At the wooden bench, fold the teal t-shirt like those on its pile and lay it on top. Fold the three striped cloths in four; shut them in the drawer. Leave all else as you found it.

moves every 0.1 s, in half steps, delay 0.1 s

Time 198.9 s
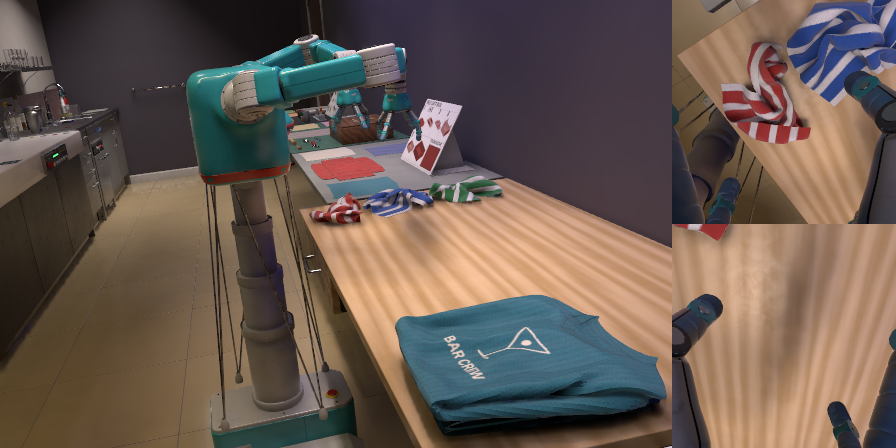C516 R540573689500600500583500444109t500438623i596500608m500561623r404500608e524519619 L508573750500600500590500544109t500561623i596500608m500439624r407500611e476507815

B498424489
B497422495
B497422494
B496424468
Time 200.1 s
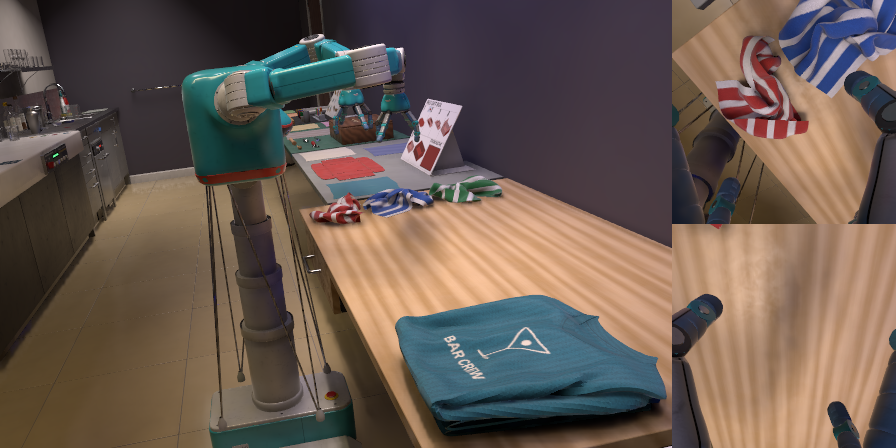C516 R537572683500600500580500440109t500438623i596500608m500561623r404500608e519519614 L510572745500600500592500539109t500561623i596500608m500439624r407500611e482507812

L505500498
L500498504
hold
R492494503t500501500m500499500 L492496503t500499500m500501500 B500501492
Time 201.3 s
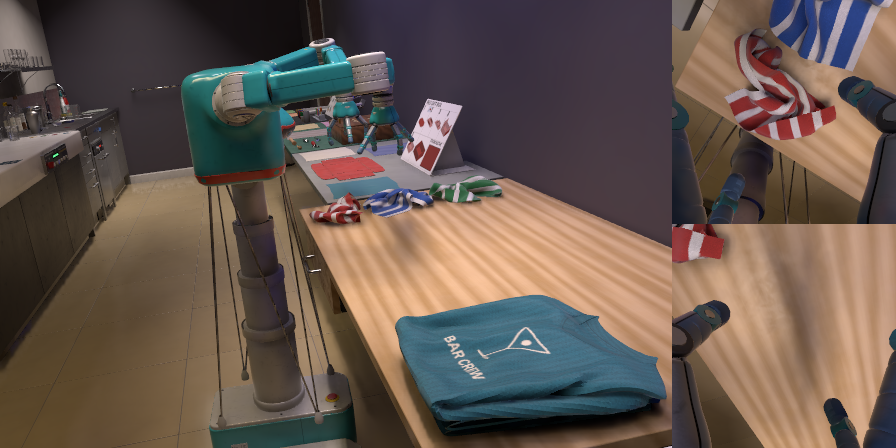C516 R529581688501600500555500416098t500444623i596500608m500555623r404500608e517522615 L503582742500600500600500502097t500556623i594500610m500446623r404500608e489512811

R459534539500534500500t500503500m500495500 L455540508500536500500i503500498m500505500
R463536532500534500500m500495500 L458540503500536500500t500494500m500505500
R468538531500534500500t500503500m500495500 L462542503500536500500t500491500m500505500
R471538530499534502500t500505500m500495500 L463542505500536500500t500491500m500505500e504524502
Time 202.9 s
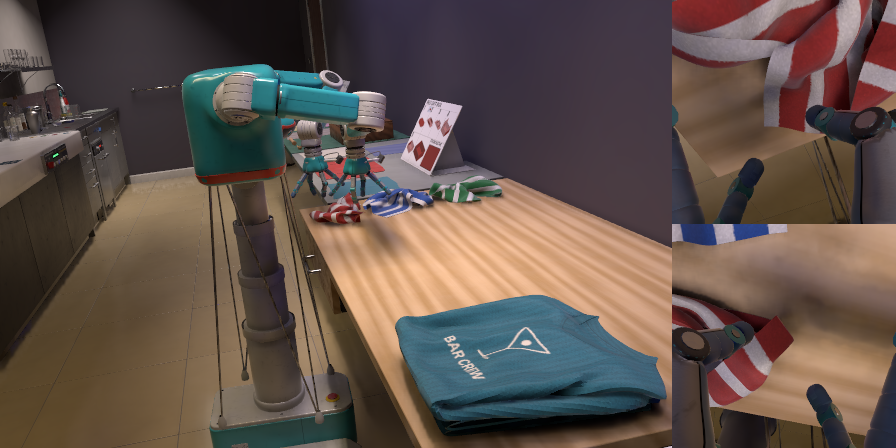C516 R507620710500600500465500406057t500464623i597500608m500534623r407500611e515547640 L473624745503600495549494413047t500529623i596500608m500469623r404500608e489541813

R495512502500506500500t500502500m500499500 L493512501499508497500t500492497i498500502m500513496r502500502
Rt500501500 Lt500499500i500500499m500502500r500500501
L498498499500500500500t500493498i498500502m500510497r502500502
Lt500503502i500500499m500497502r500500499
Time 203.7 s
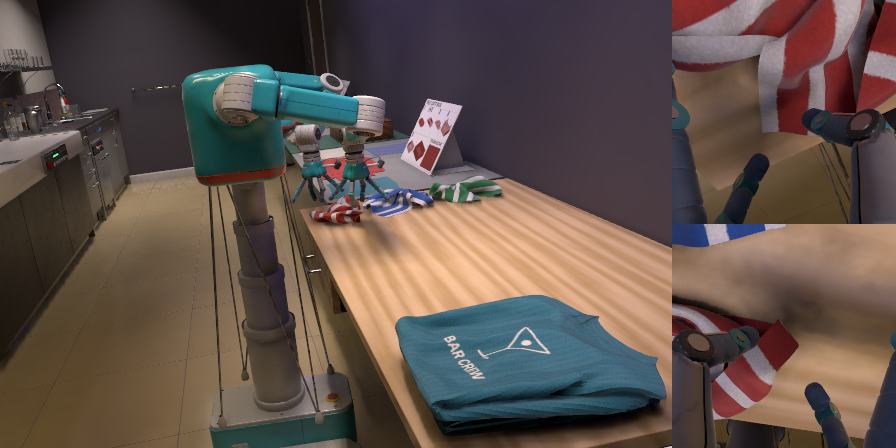C516 R506624711500600500462500408051t500467623i596500609m500532623r407500611e514550641 L472628745504600494544493411039t500527623i594500611m500474623r406500611e488544812

R498520504 L501520498i503500497m500499500
R496524503 L501524498
R496524503t500501500m500499500 L502524496
R496522503 L502524496
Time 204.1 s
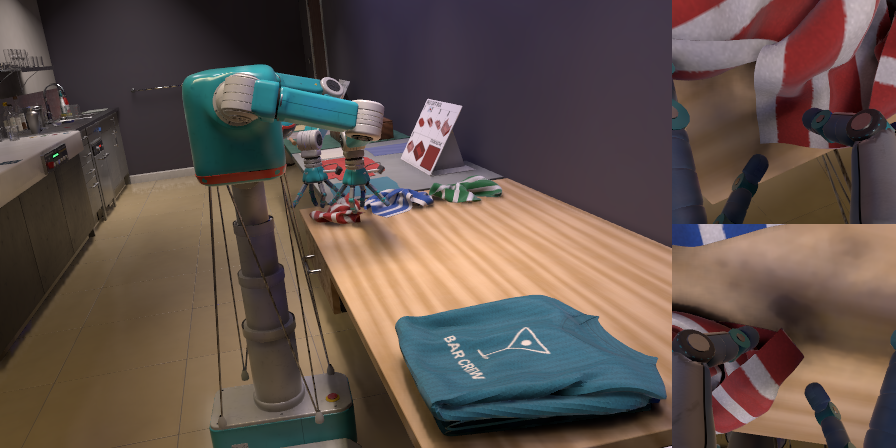C516 R506628711500600500462500408051t500467623i596500609m500532623r407500611e513553642 L473632745503600494544493411040t500527623i594500610m500474623r405500610e488547811

R498522504 L501524498
R496518503 L501518498500500500500
R497512501 L499510497
L499504497e506498494
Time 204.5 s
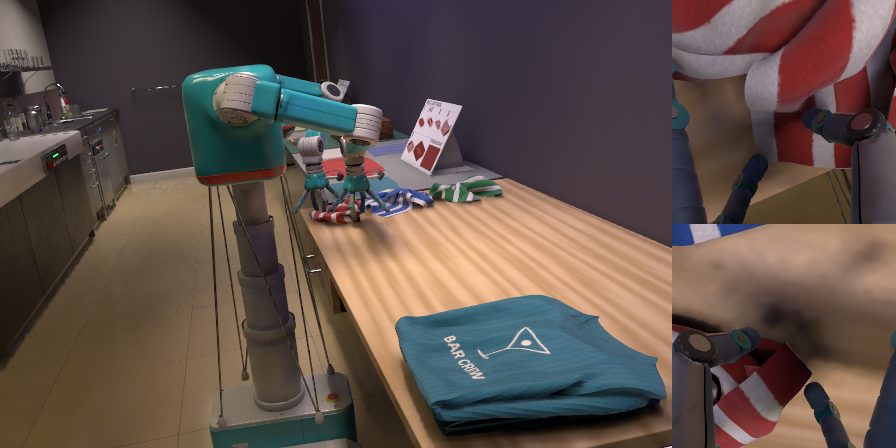C516 R505633712500600500462500408050t500468623i596500609m500531623r407500611e512556643 L473638744503600494544493411040t500527623i594500610m500473623r405500610e488551811

Le506496494
hold
hold
L497500501
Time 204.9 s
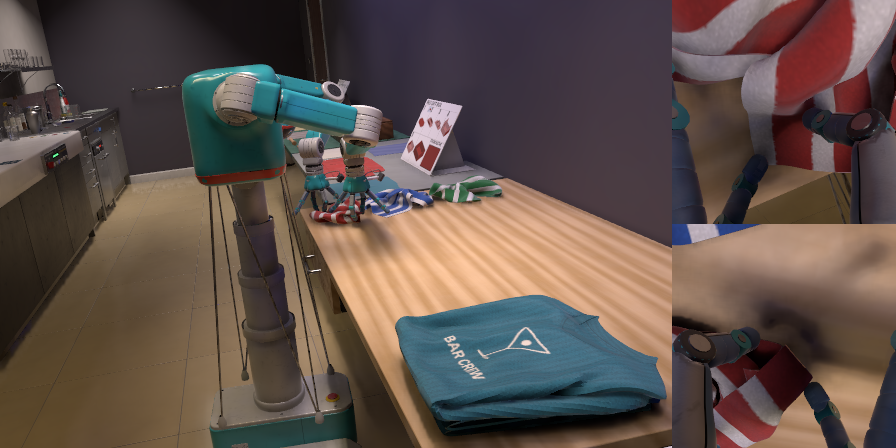C516 R505634712500600500462500408050t500468623i596500609m500531623r407500611e512556643 L473638744503600494544493411040t500527623i594500610m500473623r405500610e488551809

L500504500
L500506500
L498504499
L498504499
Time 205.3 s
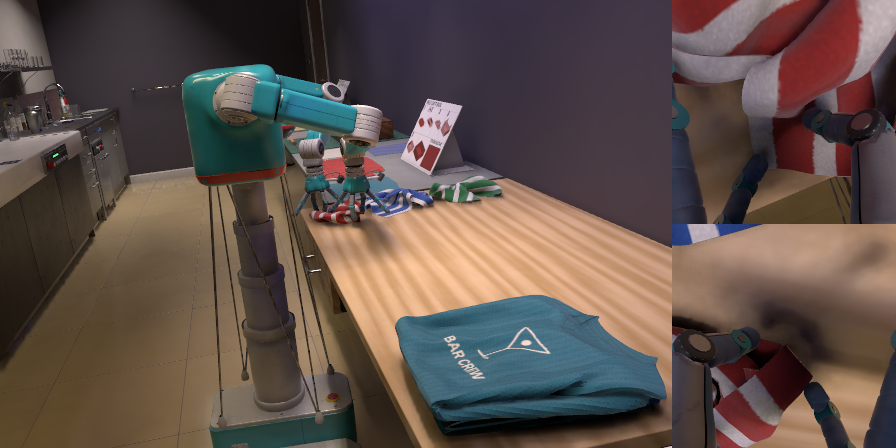C516 R505634712500600500462500408050t500468623i596500609m500531623r407500611e512556643 L473639744503600494544493411040t500527623i594500610m500474623r405500610e488552809

L498506499
hold
L500504500499500502500i504500497
Li504500496m500498501
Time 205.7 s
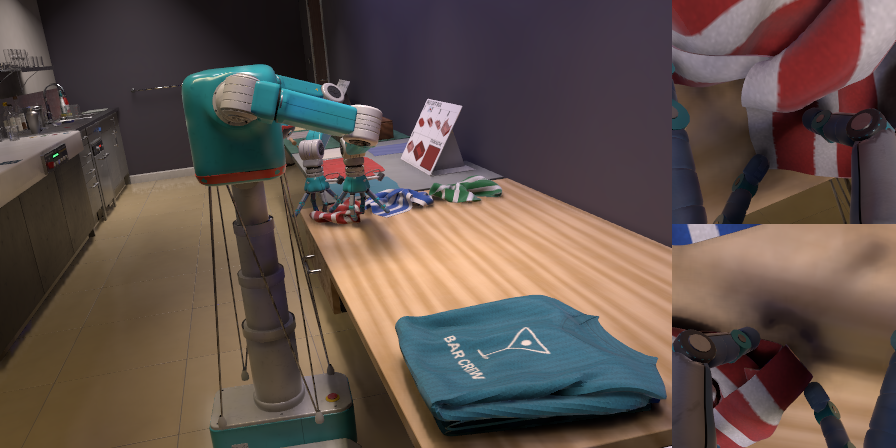C516 R505634712500600500462500408050t500468623i596500609m500531623r407500611e512556643 L473640744503600494544493411039t500527623i594500610m500475622r405500610e488552809

Li503500497m500497502
Li500500499
Li499500501
hold
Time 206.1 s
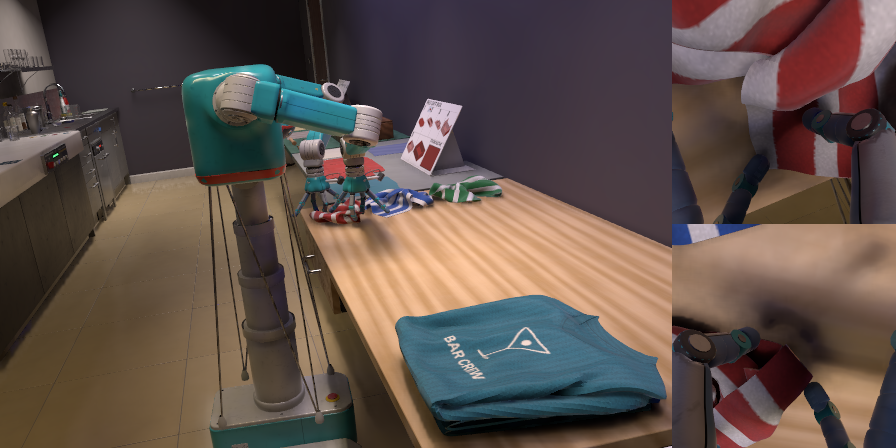C516 R505634712500600500462500408050t500468623i596500609m500531623r407500611e512556643 L473640744502600494544494411039t500527623i597500608m500475622r405500610e488552809

Lm500496503
L500502496
L502502492m500495503
L503504490
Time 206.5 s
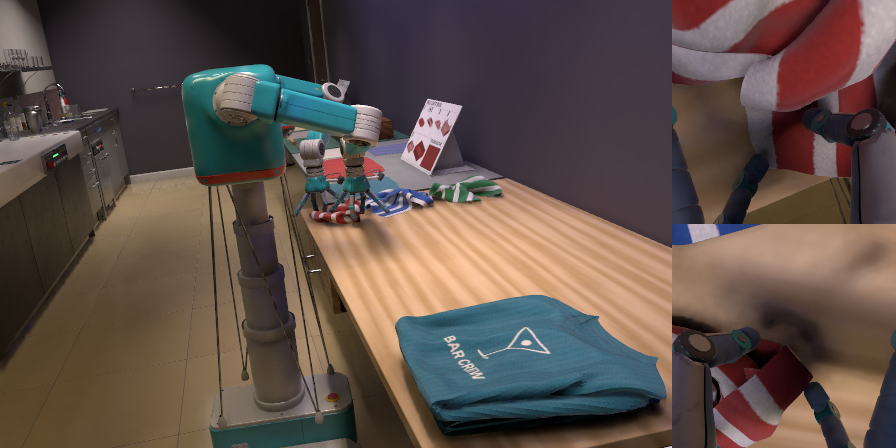C516 R505634712500600500462500408050t500468623i596500609m500531623r407500611e512556643 L473640744502600494544494411040t500527623i596500608m500474623r405500610e488552809

L504506488
L506506489
Rt500502500m500498500 L506506489t500499500
Rt500503499m500495499 L505506491500500500500t500495499i499500501m500509498r499500499
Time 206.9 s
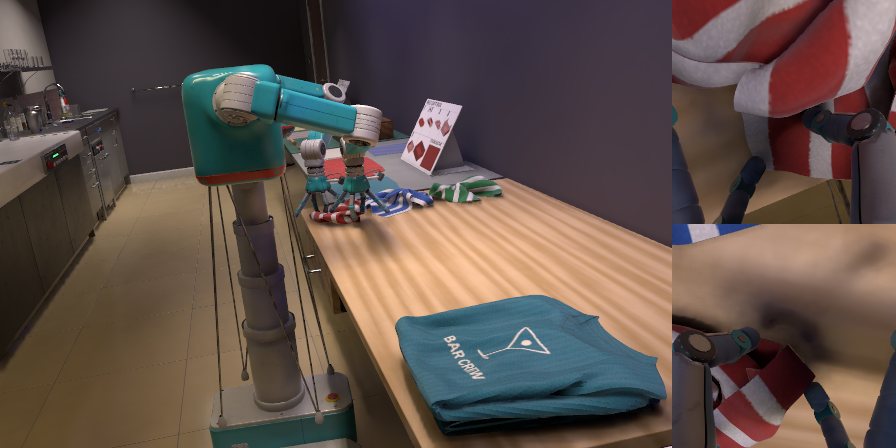C516 R505634712500600500462500408049t500468623i596500609m500531623r407500611e512556643 L474640742502600495544494411043t500527623i596500608m500470623r405500610e489552807

Rt500501500m500499500 L504506493504500500500t500487495i495500504m500521492r501500501
Rt500503499m500496499 L503504495506500501500t500478489m500533483r503500503
Rt500511497i497500503m500486495r499500499 L499500497505500503500t500476486i495500504m500533478r505500504
Rt500503500i501500500m500498500r497500497 L498496499505500503500t500509505i501500500m500489506r503500503
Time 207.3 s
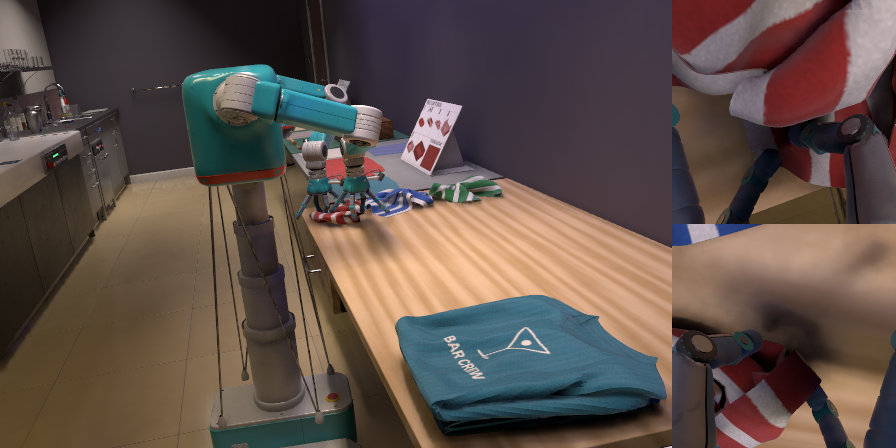C516 R505634712500600500462500408043t500472623i596500609m500528622r407500611e512556643 L475640741501600499545498410002t500510616i593500611m500494614r407500612e491553804

Rt500506498i499500501m500491497r498500498 Lt500516509i505500496m500479512r496500496
Rt500496502i501500499m500505503r498500498 Lt500518509i504500496m500476512r495500496
L500498500t500507502i502500498m500489504r494500495
Ri502500498r496500496 Lt500505501m500496501r497500497
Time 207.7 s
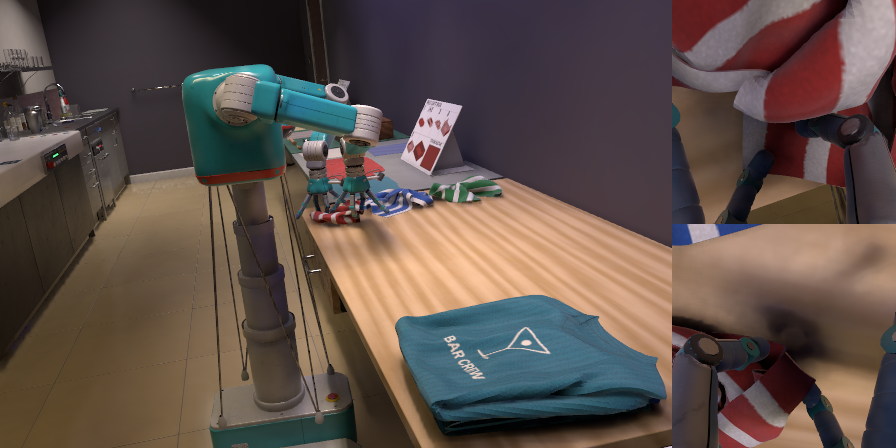C516 R505634712500600500462500408033t500476622i595500610m500522622r408500612e512556643 L475640741500600500545500410029t500521623i596500609m500479623r407500612e492553803

Rm500503501 Lr498500498
L500498500t500505501r499500499 B500500500
Rm500501500 Lm500497501
Lm500497501
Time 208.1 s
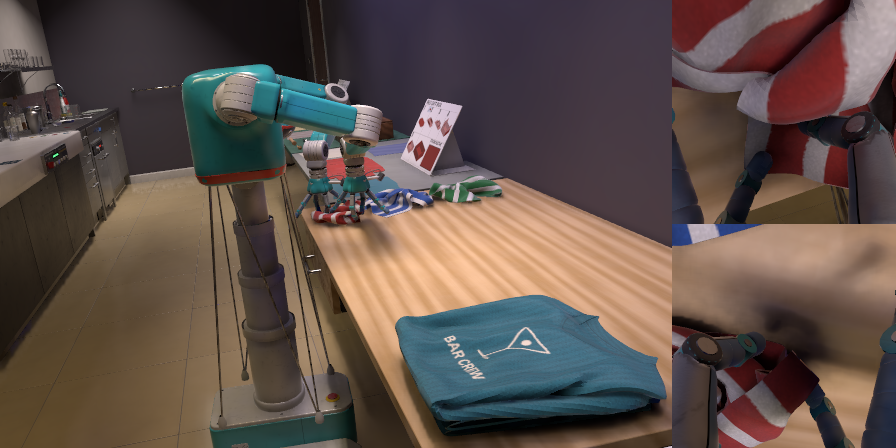C516 R505634712500600500462500408039t500473623i595500610m500526623r408500612e512556643 L475640741500600500545501410033t500524623i596500608m500478623r404500609e492552803

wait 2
R499498497t500501500 L497502501m500496500
R498500495 L497504501498500499500
Lm500496501
hold
